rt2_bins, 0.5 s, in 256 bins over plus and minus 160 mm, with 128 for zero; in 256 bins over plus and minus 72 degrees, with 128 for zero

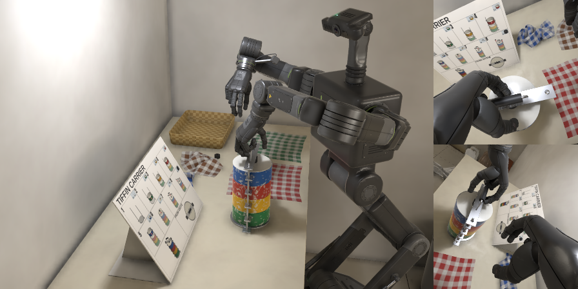R 336 -171 337, -1 0 -100, 70 71 0, 50, tips 15 14 124, 24 79 125, 6 79 125, -10 40 66, -21 39 59. L 358 13 274, -41 -8 -91, -89 27 37, 45, tips 15 -17 124, 24 -76 126, 6 -77 125, -10 -39 67, -21 -40 59. Base. Camera 901 1257 954, -28 -85 -44, -95 31 0

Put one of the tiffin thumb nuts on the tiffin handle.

0 127 79 111 128 127 108 157 128 130 129 127 126 128 128 126 128 128 129 128 128 129 128 128 129 167 128 116 119 134 128 128 128 128 128 128 128 128 128 128 128 127 128 129 129 128 128 128
